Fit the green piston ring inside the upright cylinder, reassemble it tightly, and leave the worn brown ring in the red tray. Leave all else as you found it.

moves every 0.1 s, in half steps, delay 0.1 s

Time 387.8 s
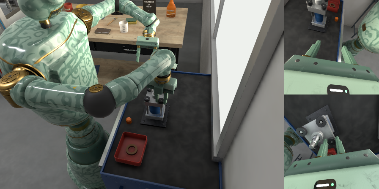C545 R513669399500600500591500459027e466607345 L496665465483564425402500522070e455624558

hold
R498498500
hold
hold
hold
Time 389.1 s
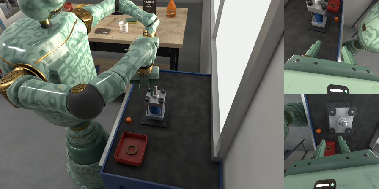C545 R490659398501600500599499513041e459599333 L496665465483564425403500522070e455624558

R414590495500428502500
R438610499500428502500
R460614500500432502500
R476606501500440502500
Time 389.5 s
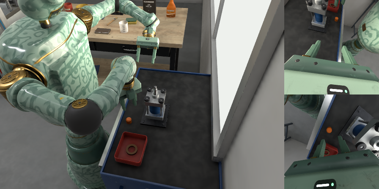C545 R477680398500600500580500560041e459609330 L496665465483564425402500522070e455624558

R488580499500454500500
R496554500500470500500
R498526500500486500500
hold
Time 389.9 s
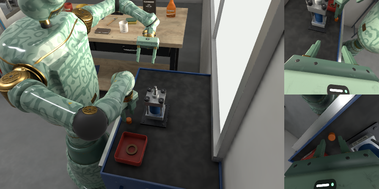C545 R475693398500600500563501578041e460615331 L496665465483564425402500522070e455624558

hold
hold
R500514500
R500530500
R500536500
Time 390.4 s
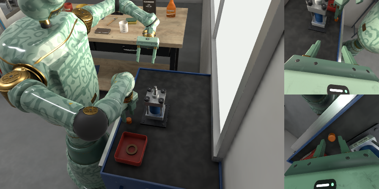C545 R475695398500600499563501577041e460617332 L496665465483564425402500522070e455624558

R500530500
R500518498
hold
hold
